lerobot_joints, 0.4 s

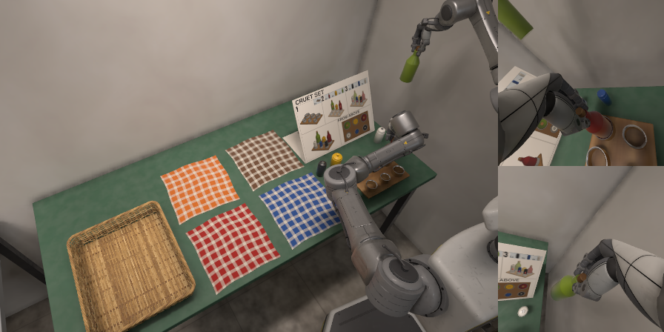R joints 96 51 -44 34 -124 87 -162, 822 -395 442, -3 1 -100, 93 -36 -4, 13, tips 16 33 134, 25 63 135, 6 63 135, -11 58 131. L joints 77 3 -65 77 44 -68 47, 648 -273 147, 2 -4 -100, -75 66 -4, 13, tips 15 -31 134, 24 -61 137, 6 -59 136, -11 -53 131. Torso joints 688. Base. Camera -28 629 1165, 59 -21 -78, -36 -93 -1
{"right_j1.pos": 95.5, "right_j2.pos": 51.4, "right_j3.pos": -43.9, "right_j4.pos": 33.8, "right_j5.pos": -124.3, "right_j6.pos": 87.3, "right_j7.pos": -161.6, "right_grip.pos": 13, "right_thumb_x.pos": 15.7, "right_thumb_y.pos": 33.2, "right_thumb_z.pos": 133.9, "right_index_x.pos": 24.7, "right_index_y.pos": 62.5, "right_index_z.pos": 135.3, "right_middle_x.pos": 6.4, "right_middle_y.pos": 63.1, "right_middle_z.pos": 135.1, "right_ring_x.pos": -11.0, "right_ring_y.pos": 58.1, "right_ring_z.pos": 131.5, "left_j1.pos": 77.0, "left_j2.pos": 2.9, "left_j3.pos": -64.8, "left_j4.pos": 77.0, "left_j5.pos": 43.9, "left_j6.pos": -67.7, "left_j7.pos": 47.4, "left_grip.pos": 13, "left_thumb_x.pos": 15.2, "left_thumb_y.pos": -30.6, "left_thumb_z.pos": 134.4, "left_index_x.pos": 23.5, "left_index_y.pos": -60.6, "left_index_z.pos": 136.5, "left_middle_x.pos": 5.9, "left_middle_y.pos": -59.0, "left_middle_z.pos": 135.5, "left_ring_x.pos": -11.0, "left_ring_y.pos": -53.3, "left_ring_z.pos": 131.5, "t1.pos": 688.5, "forward.pos": 0.0, "left.pos": 0.0, "turn_left.pos": 0.0}

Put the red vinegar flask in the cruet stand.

{"right_j1.pos": 95.6, "right_j2.pos": 51.4, "right_j3.pos": -43.9, "right_j4.pos": 33.7, "right_j5.pos": -124.3, "right_j6.pos": 87.3, "right_j7.pos": -161.7, "right_grip.pos": 1, "right_thumb_x.pos": 8.7, "right_thumb_y.pos": 52.2, "right_thumb_z.pos": 126.9, "right_index_x.pos": 22.8, "right_index_y.pos": 50.9, "right_index_z.pos": 130.6, "right_middle_x.pos": 6.1, "right_middle_y.pos": 55.2, "right_middle_z.pos": 131.3, "right_ring_x.pos": -11.0, "right_ring_y.pos": 58.4, "right_ring_z.pos": 131.4, "left_j1.pos": 77.0, "left_j2.pos": 2.8, "left_j3.pos": -64.8, "left_j4.pos": 76.9, "left_j5.pos": 43.9, "left_j6.pos": -67.6, "left_j7.pos": 47.3, "left_grip.pos": 14, "left_thumb_x.pos": 15.2, "left_thumb_y.pos": -29.5, "left_thumb_z.pos": 134.4, "left_index_x.pos": 23.5, "left_index_y.pos": -61.7, "left_index_z.pos": 136.5, "left_middle_x.pos": 5.9, "left_middle_y.pos": -60.0, "left_middle_z.pos": 135.5, "left_ring_x.pos": -11.0, "left_ring_y.pos": -54.3, "left_ring_z.pos": 131.5, "t1.pos": 688.7, "forward.pos": -0.1, "left.pos": 0.0, "turn_left.pos": 0.0}
